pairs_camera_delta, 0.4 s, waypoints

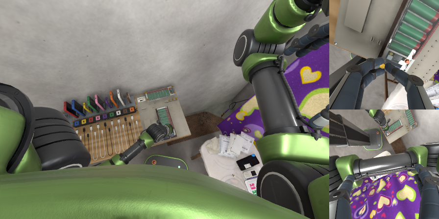R 244 -50 232, 0 41 91, 17 -90 40, 126, tips 0 -75 146, 12 74 147, -12 74 147. L 10 174 912, -1 41 91, 82 -52 24, 0, tips 0 10 145, 12 -9 146, -12 -5 145. Base. Head 10 66. Camera 1814, 0 -41 -91

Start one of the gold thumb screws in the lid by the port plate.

R: position x=+0 y=+0 z=+0 | L: position x=+0 y=+0 z=+2 rotation rx=+0.1 ry=+0.0 rz=+0.0 thumb thumb_x=+0 thumb_y=-5 thumb_z=-2 index index_x=+0 index_y=+9 index_z=-4 middle middle_x=+0 middle_y=+4 middle_z=-2 | base forward=+0 left=+0 turn_left=+0.0 | head pan=-0.1 tilt=-0.1
